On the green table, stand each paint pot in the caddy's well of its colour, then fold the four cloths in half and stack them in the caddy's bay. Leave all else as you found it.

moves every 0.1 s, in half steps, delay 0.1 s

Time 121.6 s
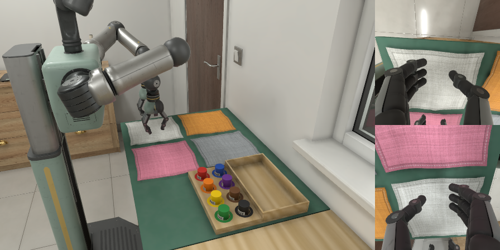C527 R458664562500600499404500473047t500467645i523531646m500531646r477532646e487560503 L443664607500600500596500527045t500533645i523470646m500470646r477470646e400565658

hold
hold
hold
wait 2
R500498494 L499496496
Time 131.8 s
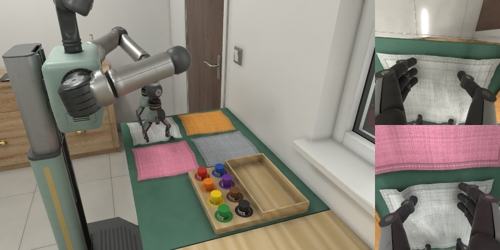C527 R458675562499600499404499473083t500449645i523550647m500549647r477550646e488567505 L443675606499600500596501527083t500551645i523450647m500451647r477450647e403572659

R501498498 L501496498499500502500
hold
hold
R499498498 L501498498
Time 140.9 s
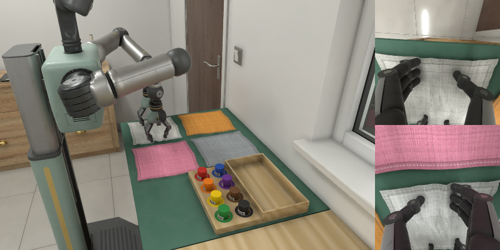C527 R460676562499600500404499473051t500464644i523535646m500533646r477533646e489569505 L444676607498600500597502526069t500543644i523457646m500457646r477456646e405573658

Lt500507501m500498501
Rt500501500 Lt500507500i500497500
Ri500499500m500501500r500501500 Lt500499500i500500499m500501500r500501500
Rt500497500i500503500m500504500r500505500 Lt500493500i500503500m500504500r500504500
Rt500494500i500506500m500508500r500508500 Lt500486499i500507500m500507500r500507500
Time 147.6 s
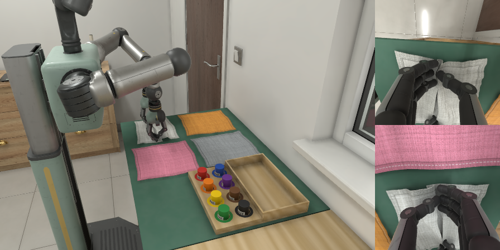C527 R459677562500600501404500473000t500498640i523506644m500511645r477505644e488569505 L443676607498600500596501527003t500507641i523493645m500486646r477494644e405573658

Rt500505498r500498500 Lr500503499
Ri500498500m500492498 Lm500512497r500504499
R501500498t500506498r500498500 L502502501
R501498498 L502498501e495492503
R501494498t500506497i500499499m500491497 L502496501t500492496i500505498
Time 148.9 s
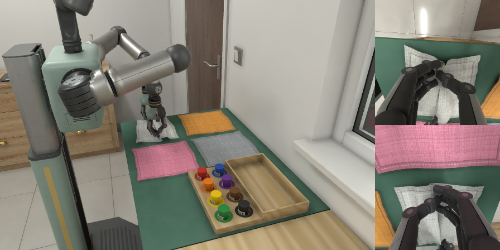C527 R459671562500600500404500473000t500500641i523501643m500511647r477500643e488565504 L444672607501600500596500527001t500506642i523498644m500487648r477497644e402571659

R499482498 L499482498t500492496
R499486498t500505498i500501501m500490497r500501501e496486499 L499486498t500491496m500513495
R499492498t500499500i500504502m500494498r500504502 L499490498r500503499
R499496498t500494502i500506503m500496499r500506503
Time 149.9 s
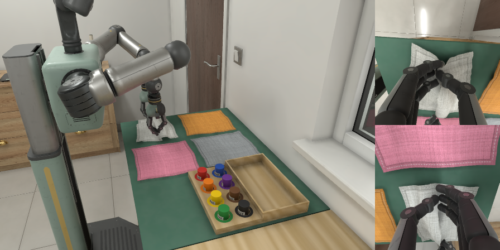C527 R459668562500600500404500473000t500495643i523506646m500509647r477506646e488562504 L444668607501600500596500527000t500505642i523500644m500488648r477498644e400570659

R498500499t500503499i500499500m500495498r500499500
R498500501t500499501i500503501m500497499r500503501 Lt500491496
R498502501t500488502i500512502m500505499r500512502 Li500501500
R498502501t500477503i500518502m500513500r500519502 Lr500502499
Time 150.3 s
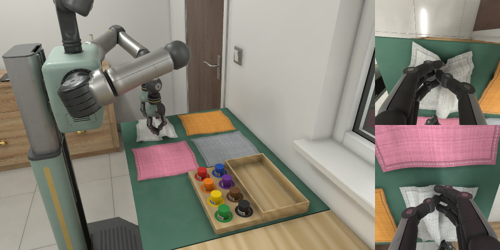C527 R459668563500600500404500473000t500497642i523503645m500510647r477503645e487562504 L444668607501600500596500527000t500505642i523501643m500488648r477499644e400570659

R497502503t500477502i500518501m500512500r500519501
Rt500480501i500517500m500515500r500517501 Lt500490495m500515494r500503499
R499500502t500489500i500511500r500510500
R499502504
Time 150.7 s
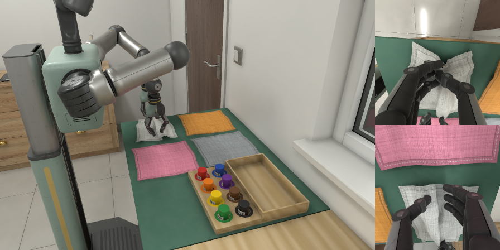C527 R459669564500600500404500473029t500476645i523522647m500522647r477522647e487563505 L444668607501600500596500527000t500505642i523501643m500487648r477499644e400570659

R497502503501500502500m500502500
R496502501
R498502501
R497502503
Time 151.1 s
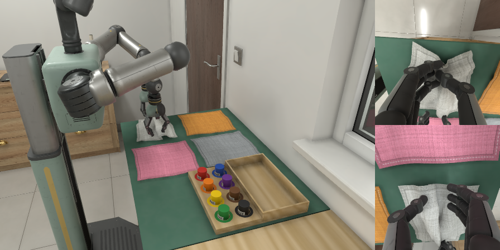C527 R459669565499600500404499473040t500470645i523528647m500528647r477528646e487564505 L444668607501600500596500527000t500505642i523501643m500487648r477501644e400570659

R497502503
R497502503
hold
R498502501
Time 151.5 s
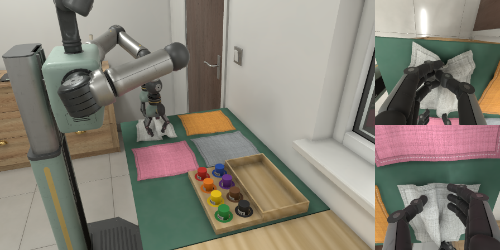C527 R458670566499600500404499473040t500470645i523528647m500528647r477528646e487564506 L444668607501600500596500527000t500505642i523501643m500487648r477501644e400570659

R498508501
R498512499
R499516498
R499518498
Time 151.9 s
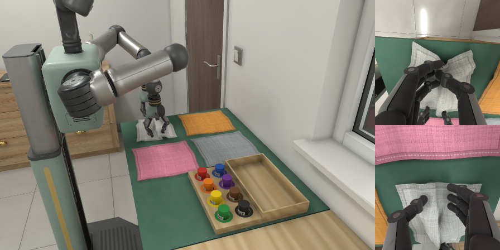C527 R458672566499600500404499473040t500470645i523528647m500528647r477528646e486566507 L444668607501600500596500527000t500505642i523501643m500487648r477501644e400570659

R501516498
R501512498
R499508498
R499506498
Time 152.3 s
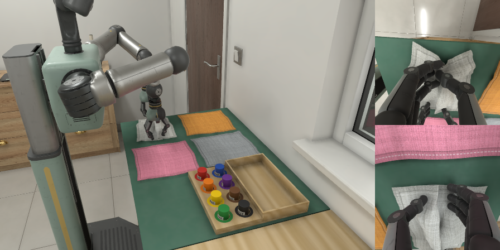C527 R458676566499600500404499473040t500470645i523528647m500528647r477528646e486568508 L444668607501600500596500527000t500505642i523501643m500487648r477501644e401570659

R499504498
R499504498
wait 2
Rt500496500i500504500m500504500r500504500
Rt500495500i500505500
Rm500505499
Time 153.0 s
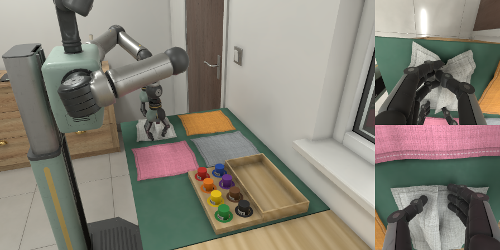C527 R458676566500600500404500473041t500470644i523528646m500529647r477529646e486569508 L444668607501600500596500527000t500505642i523501643m500487648r477501644e401570659

Rt500494501i500505501m500505500
Rt500493501i500506501m500506500r500503500
Rt500490501i500509501m500507500r500506500
Rt500489501i500510501m500507501
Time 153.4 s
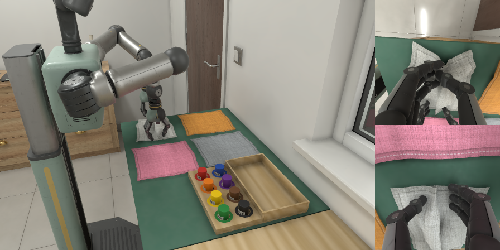C527 R458676566500600500404500473047t500468644i523530646m500533646r477532646e486569508 L444668607501600500596500527000t500505642i523501643m500487648r477501644e401570659

Rt500489501i500510501r500503501
Ri500509501m500501501
Rr500499500
Rt500490500i500510500m500504500r500503500
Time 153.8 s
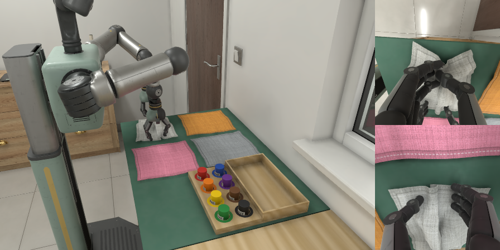C527 R458676567500600500404500473058t500461645i523536647m500537647r477535647e486569508 L444668607501600500596500527000t500505642i523501643m500487648r477501644e401570659

Ri500510500r500504500
Rt500490500i500511500m500506500r500505500
Rt500490500i500511500m500508500r500507500
Rm500509500r500507500
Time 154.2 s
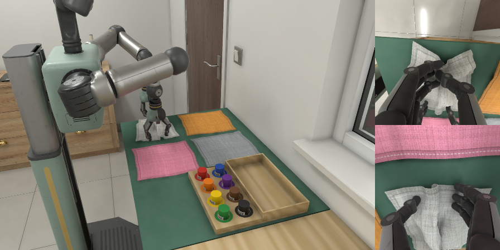C527 R459676567499600500404500473066t500454645i523542646m500539646r477538647e486569508 L444668607500600500596500527000t500505642i523501643m500487648r477501644e401570659

Rt500495500r500506500
Rt500494499i500508499m500509499r500508499
Rm500508499r500508499
Rt500496500i500505500m500507500
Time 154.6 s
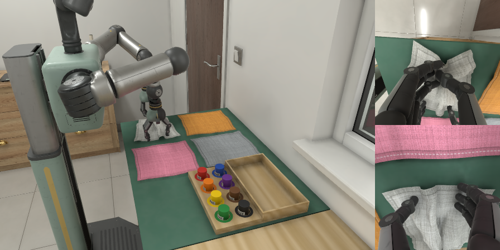C527 R458677567499600500404499473079t500450645i523549646m500547646r477545646e486569508 L444668607501600500596500527000t500505642i523501643m500487648r477501644e401570659

Rt500502500i500499500m500498500r500498500
Rt500510501i500492501m500492501r500492501
R499502498t500517499i500488500m500488500r500488500
Rt500520499i500488500m500487500r500489500
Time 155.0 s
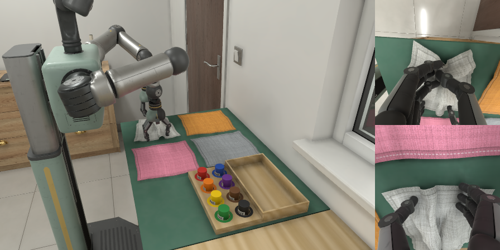C527 R458677567500600500404500473079t500451645i523548646m500548646r477545646e486569508 L444668607501600500596500527000t500505642i523501643m500487648r477501644e400570659

hold
Ri500493500m500491500r500493500
Rt500509499i500494500m500491500r500492500
Rt500508499i500494500m500491500r500492500
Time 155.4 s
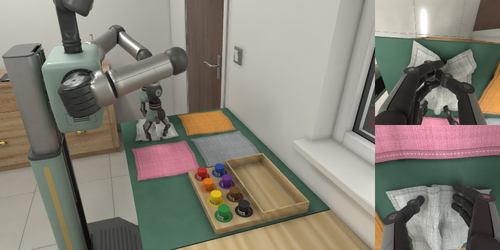C527 R458676567500600500404500473054t500466644i523537646m500538646r477535646e486569508 L444668607501600500596500527000t500505642i523501643m500487648r477501644e401570659

Rt500504500
Ri500497500m500493500r500495500
Rt500500501
Rt500499501
Rr500497500
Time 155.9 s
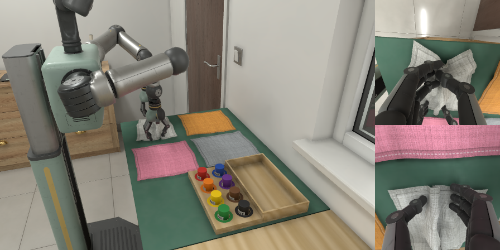C527 R458676567499600500404499473047t500469644i523533646m500534646r477531647e486569508 L444668607501600500596500527000t500505642i523501643m500487648r477501644e401570659

Ri500499500
Rm500496500
hold
R501500496
R501498498
R501494498498500501500
R501492498i500499500
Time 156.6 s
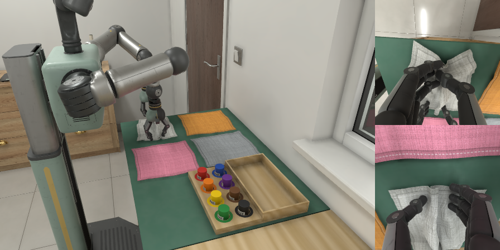C527 R458676566499600500404499473044t500469644i523532646m500531647r477529647e486569508 L444668607500600500596500527000t500505642i523501643m500487648r477501644e401570659

Rr500499500
Rt500496500i500502500m500504500r500505500
Rt500498500i500500501m500503500r500504500
Rt500497500i500501500m500503500r500504500
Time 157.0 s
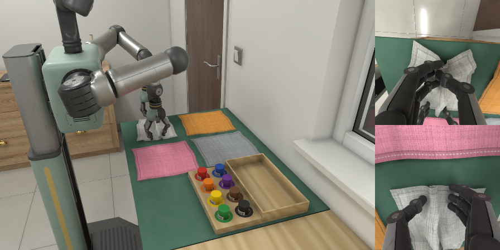C527 R458676566499600499404498473044t500468645i523532646m500530647r477529647e486568508 L444668607501600500596500527000t500505642i523501643m500487648r477501644e401570659

R496498499
hold
hold
hold
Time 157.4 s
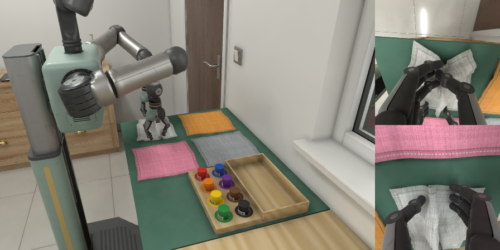C527 R458675567499600499404498473049t500466645i523533646m500533647r477532647e486568508 L444668607501600500596500527000t500505642i523501643m500487648r477501644e401570659

R498500499
R498502499
R499504498
R499504498
R499506498
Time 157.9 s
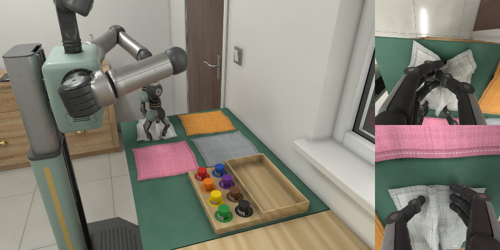C527 R458676567499600499404498473049t500466645i523533646m500533647r477532647e486569509 L444668607501600500596500527000t500505642i523501643m500487648r477501644e400570659

R499506498
R499508498
hold
Rt500499501
Rr500501500
hold
Rt500501501i500498500m500498500r500498500
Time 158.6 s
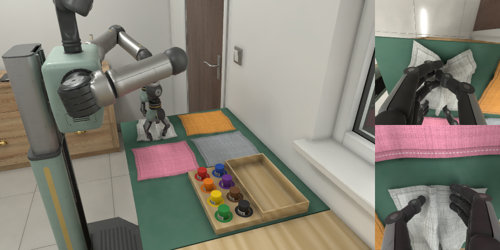C527 R458676567500600499404499473049t500466645i523533646m500533646r477532647e486569509 L444668607501600500596500527000t500505642i523501643m500487648r477501644e401570659

Rt500503500i500499500
Rt500509498i500495499m500495499r500495499
Rt500516497i500492499m500492499r500492499
Rt500517497i500491499m500491499r500491499
Rt500516497m500492499r500492499
Rt500513497i500493499m500491499r500491499
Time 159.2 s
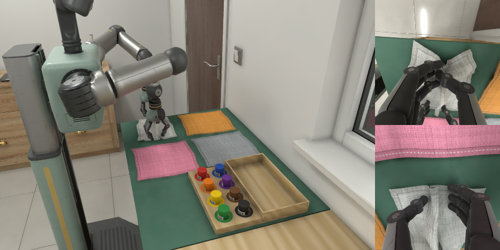C527 R458677567499600499404499473033t500477643i523527645m500528646r477527646e486569509 L444668607501600500596500527000t500505642i523501643m500487648r477501644e400570659

Rt500509498i500493499m500491499r500491499
Ri500493500m500491499r500491499
R504504499501500498500i500494500m500491499
Rt500504500i500495500m500491499r500493499
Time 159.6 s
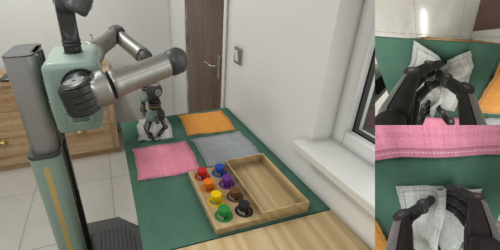C527 R457677567498600499404498473020t500486641i523521645m500524645r477522645e486569509 L444668607501600500596500527000t500505642i523501643m500487648r477501644e400570659

hold
R503506497t500504499i500493499m500494499r500495499
Rt500504499i500492499m500494499r500495499
Rt500504499m500494499
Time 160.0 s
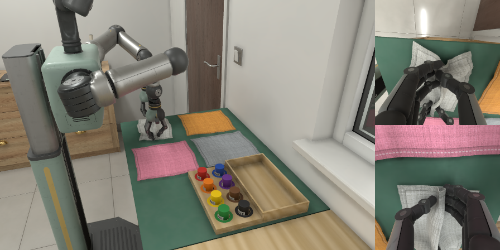C527 R457677567498600499404498473010t500489641i523520645m500518645r477516645e486569509 L444668607501600500596500527000t500505642i523501643m500487648r477501644e401570659

Rt500505499i500492499m500494499r500496500
Rt500505499i500492499m500494499r500497500
Rm500493499r500497500
Rt500506498i500493498r500497499
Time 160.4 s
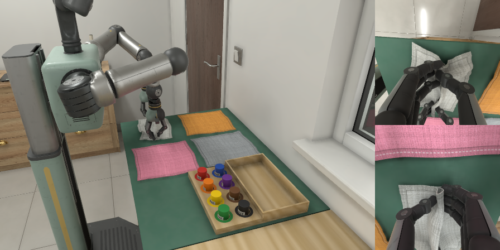C527 R457677567498600499404498473007t500491641i523516645m500516645r477512644e486569509 L444668607501600500596500527000t500505642i523501643m500487648r477501644e401570659

Ri500494499m500492499r500497500
Rt500506498r500497499
Rm500491498r500497500
R501508498t500506498i500498500
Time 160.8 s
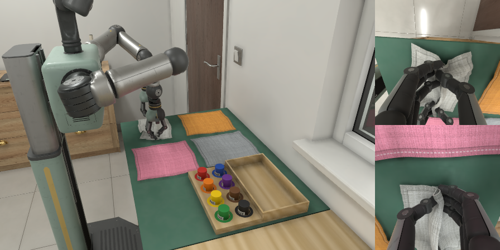C527 R458677567498600499404498473005t500493640i523509644m500516646r477509644e486569509 L444668607501600500596500527000t500505642i523501643m500487648r477501644e401570659

Rm500490498r500498500
Ri500498500r500498500
Rt500506498
R501506496i500498499r500498499
R501504496m500489497r500498499
R501500498501500498500t500507497i500498499
R499494498r500498500 L501496498
R499492498501502496500
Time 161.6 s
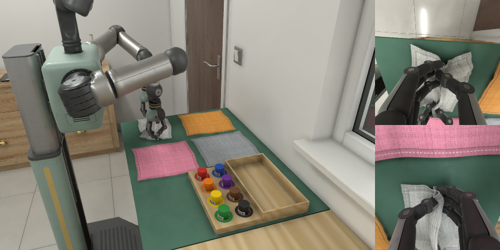C527 R458676567499600500404499473002t500495641i523507644m500515646r477506644e486569509 L444668607501600500596500527000t500505642i523501643m500487648r477501644e401570659

R499488496m500490497 L499496498502498501500
R499484496i500498500m500490497r500499500 L497494497
R499480496 L499494498i500501500
R499478498t500506498m500490497 L499492498
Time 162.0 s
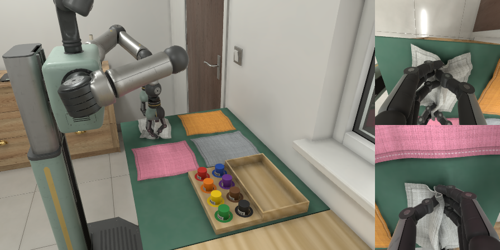C527 R458673567500600500404500473000t500496640i523506644m500514646r477505644e486567508 L444667607500600500596500527000t500505642i523501643m500487648r477501644e401570659

R501478498r500499500 L499492498
R501478498m500489497 L499492498
R501476496i500498500r500498500 L499492498
R501476496t500507497m500488496 L499490498
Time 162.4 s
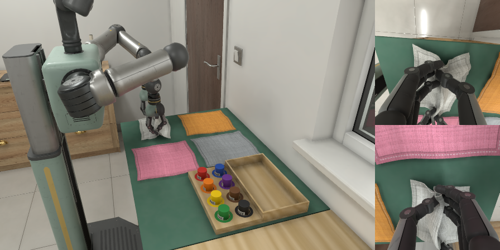C527 R458669567500600500404500473000t500496641i523505644m500514647r477504644e486564507 L444666607500600500596500527000t500505642i523502643m500487648r477501643e401569659

R501476496r500498499 L499486498
R501474498i500498499r500498499 L501478498
R501472498t500507497e497478495 L501474498
R501472496 L501472498
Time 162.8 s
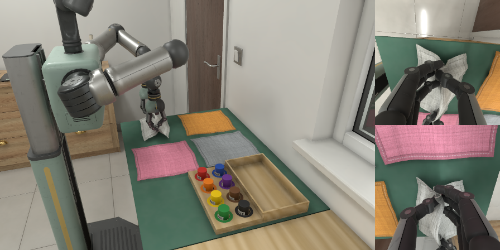C527 R459664567500600500404500473000t500497641i523504644m500514648r477503644e486561506 L444663607500600500596500527000t500505642i523502643m500487648r477501643e400568659

R503472497i500499500m500487496 L502470499
R503470497 L502470499
R502470499m500487495 L502470499e497484497
R501472498i500499500r500498500 L501472498e494482498
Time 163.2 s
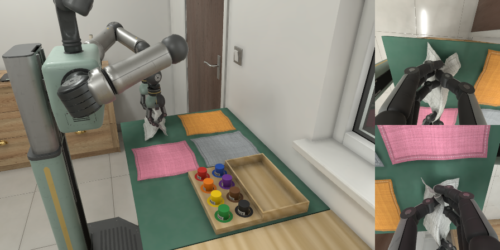C527 R459658566500600500404500473000t500497641i523503644m500514648r477503644e486557504 L445657607500600500596500527000t500505642i523502643m500487648r477501643e399566659

R501472498t500508497m500487495 L502472499
R506472500 L506472500
R512476501i500498499 L510474501e501482496
R514476502t500508496m500486495r500498499 L514476502e504476493
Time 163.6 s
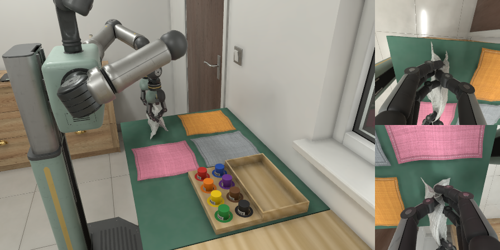C527 R460652567500600500404500473000t500497641i523503644m500514648r477502644e485553503 L446651608500600500596500527000t500505642i523502643m500487648r477501643e398562658

R516476502 L516476502e503478495
R516478502t500508496 L516476502e506484493
R516478502 L516478502e505486495
R512482501 L512482501
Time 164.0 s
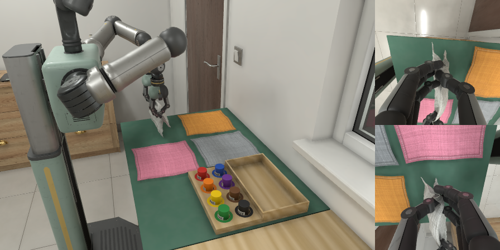C527 R464647568500600500404500473000t500497642i523502643m500514648r477502644e485550501 L450646609500600500596500527000t500505642i523502643m500487648r477501643e399557656

R508488500 L508488500
R502494499 L504494499
hold
hold
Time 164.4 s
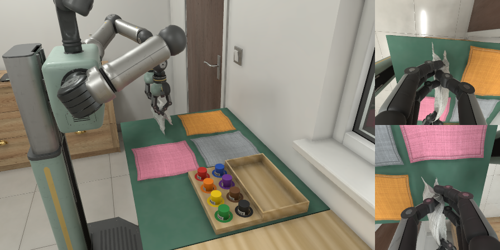C527 R466645568500600500404500473000t500497642i523502643m500514648r477502644e485549500 L452644609500600500596500527000t500505642i523502643m500487648r477501643e399556656

L497498497
hold
hold
hold
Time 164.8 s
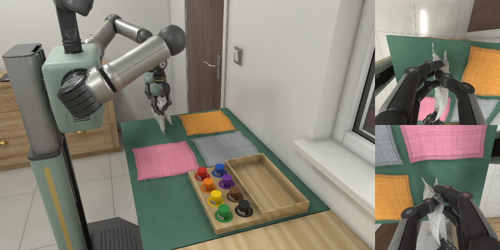C527 R466645568500600500404500473000t500497642i523502643m500514648r477502644e484549501 L451644609500600500596500527000t500505642i523502643m500487648r477501643e399556656

hold
hold
hold
R503498497 L501496496
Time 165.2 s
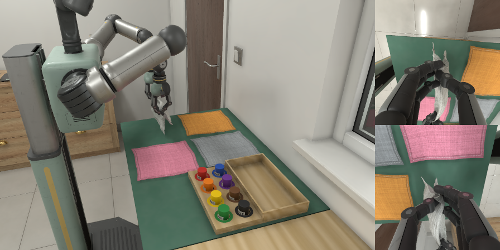C527 R466645568500600500404500473000t500497642i523502643m500514648r477502644e484549501 L452644609500600500596500527000t500505642i523502643m500487648r477501643e399556656

R505496495 L505496495e505488495
R512494495 L512494495e510482492
R517490492501500498500 L518490494501500498500e513480491
R523488490 L523488492e517482490
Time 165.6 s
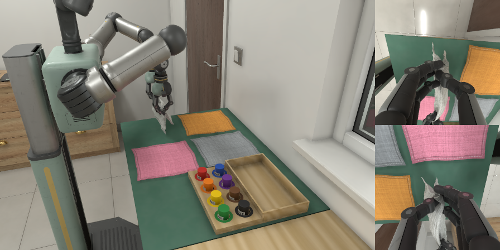C527 R469644567501600500404501473000t500497642i523502643m500514648r477502644e485548499 L454643609501600500596499527000t500505642i523502643m500487648r477501643e401553654

R528488489501500498500 L528486489501500498500
R532486490503500497500 L535482487501502496500
R534484488 L537482487
R537484487501500496500e496476484 L537482487501500498500
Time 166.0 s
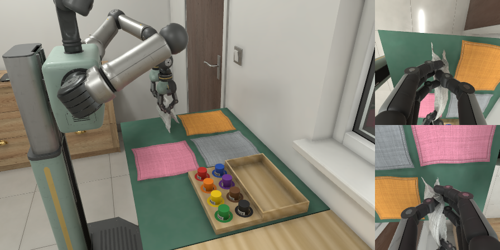C527 R476641566502600501404503473000t500497642i523502643m500514648r477502644e486546495 L462640607502600501596498527000t500505642i523502643m500487648r477501643e406549651

R537484485e487464486 L537482485501500496500
R538484483501498496500 L538484483
R539488479 L539488479499500496500
R543490472501500496500 L543490472499500496500
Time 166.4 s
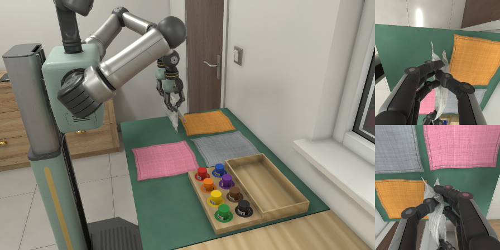C527 R485638562505600501404505473000t500497642i523502643m500514648r477502644e485541491 L470637603504600501596495527000t500505642i523502643m500487648r477501643e413546648

R544492468501500496500 L546492467502500494500
R545494462502500494500 L545494462e548484467
R546498459502500494500 L546494459502500494500e547484465
R546498459502500494500 L547496457502500494500
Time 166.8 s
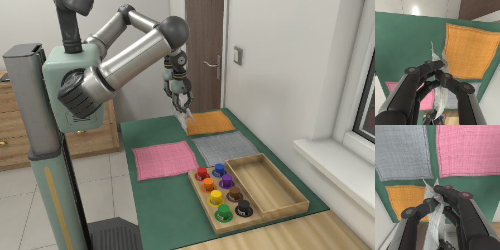C527 R495637555508600502404509473000t500497642i523502643m500514648r477502644e487540483 L481636596508600502596492527000t500505642i523502643m500487648r477501643e423543641

R547498457 L547498457502500494500
R549498457501500496500 L547498457502500494500
R549498457502500494500 L547496457502500494500
R547498457502500494500e504496462 L547496455
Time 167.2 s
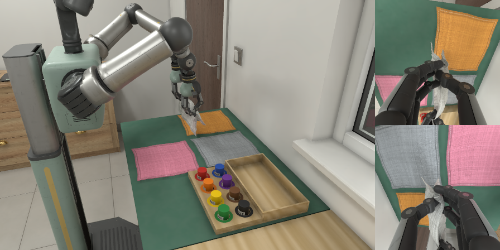C527 R506637546512599503405512473000t500497642i523502643m500514648r477502644e489540474 L492635587511599503596488527000t500505642i523502643m500487648r477501643e433542633

R547496457502500494500e506500462 L547496455500500494500
R549496455502500494500e511510459 L547498457500500494500
R549498457502500494500 L547498457502500494500
R549500457 L547498455502500494500
